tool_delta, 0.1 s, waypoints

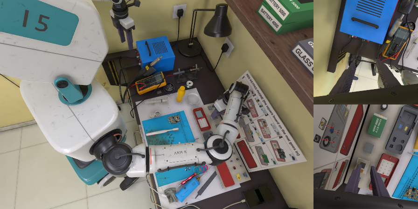R 346 841 360, -4 100 -1, -89 -4 -45, 27. L -152 648 694, 0 100 0, 66 0 -75, 60. Base. Camera 898, 1 89 45, 100 -2 0

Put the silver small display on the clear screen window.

R500490506501499521500 L499499500 B500500500
